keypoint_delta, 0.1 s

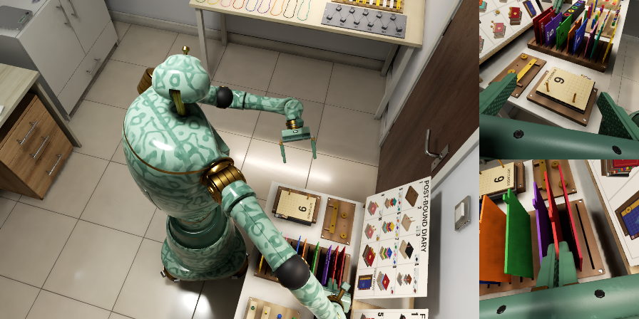R 309 1403 322, 20 67 71, 96 0 -28, 3. L 221 1321 794, 13 45 -88, -98 18 -5, 110. Base. Camera 1521, -1 86 51, 100 2 0

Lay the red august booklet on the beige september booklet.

R501456500503499498495499501 L500500500 B500500500
